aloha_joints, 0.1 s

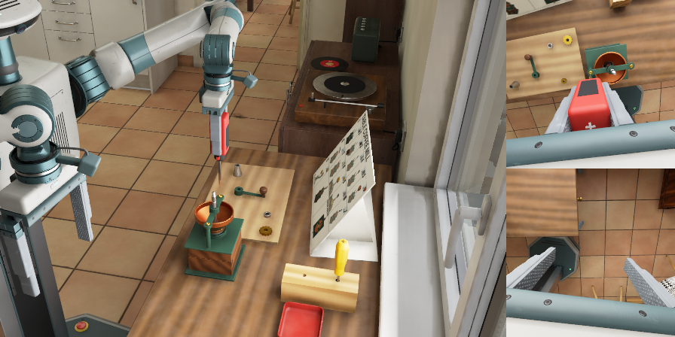R joints -16 129 35 116 -51 85 -139, 449 -357 460, 0 0 -100, 0 -100 0, 128. L joints 115 55 -97 128 -70 92 81, 450 261 339, -1 0 -100, 15 -99 0, 42. Torso joints 711. Base. Camera 987 -892 1080, -30 79 -54, 93 36 1
[2.011, 0.964, -1.700, 2.240, -1.227, 1.600, 1.420, 0.33, -0.284, 2.248, 0.602, 2.022, -0.892, 1.480, -2.417, 1.00, 0.711, 0.000, 0.000, 0.000]

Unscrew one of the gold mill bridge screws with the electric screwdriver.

[2.011, 0.964, -1.700, 2.241, -1.226, 1.600, 1.422, 0.22, -0.283, 2.247, 0.602, 2.024, -0.892, 1.480, -2.417, 1.00, 0.711, 0.000, 0.000, 0.000]
